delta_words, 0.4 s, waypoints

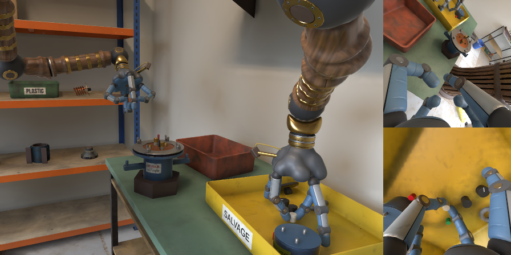R 268 370 692, 0 100 0, 95 0 30, 11, tips 0 -15 178, 115 0 177, 0 15 178, -115 0 177. L -213 182 1137, 35 65 -68, 29 -76 -58, 14, tips 0 0 178, 34 0 132, 0 -34 132, -34 0 132. Base. Camera 401, 1 22 98, 100 -4 0

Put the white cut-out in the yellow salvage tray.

R down 6 away 1 tipaway 0 close 11t500518488i500500500m500471481r499500500 L right 0 close 1t500499500i500500500m500500500r500500500 B500500500
